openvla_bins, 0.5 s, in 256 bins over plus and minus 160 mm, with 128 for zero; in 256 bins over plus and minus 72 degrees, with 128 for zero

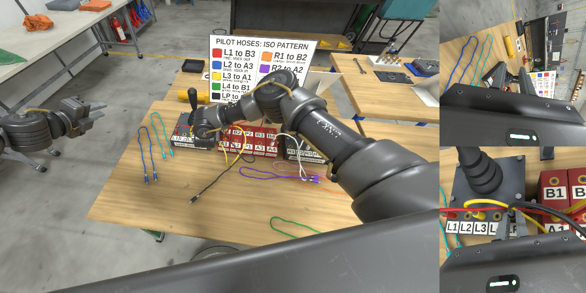R -61 -50 818, -5 -10 99, 100 -5 4, 13. L -401 -124 579, 19 -44 88, 51 -72 -47, 27. Base. Head -10 53. Camera 693, 0 -60 -80

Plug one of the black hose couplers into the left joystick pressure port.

128 129 125 128 128 128 66 128 128 128 128 128 128 63 128 128 128 128 128
